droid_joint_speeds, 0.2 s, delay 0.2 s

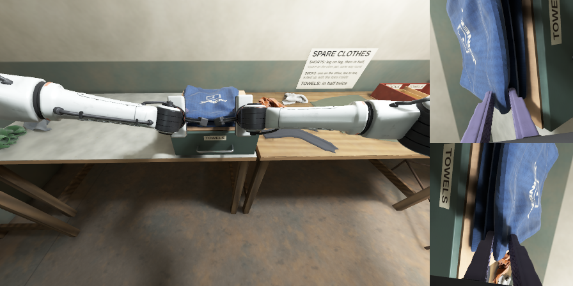R joints 94 27 -104 97 -150 64 0, 680 -89 1013, 86 3 -50, 50 2 86, 26. L joints 107 26 -121 100 34 -61 13, 673 123 1013, 86 2 -50, -50 -1 -86, 26. Torso joints 367. Base. Head 0 43. Camera 153 0 1341, 73 0 -68, 0 -100 0

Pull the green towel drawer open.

[0.02, 0.04, 0.01, 0.12, -0.01, 0.08, 0.03, 0.79, 0.03, 0.04, 0.01, 0.12, -0.01, -0.07, 0.03, 0.79, 0.000, 0.000, 0.000, 0.00, 0.00, 0.00]
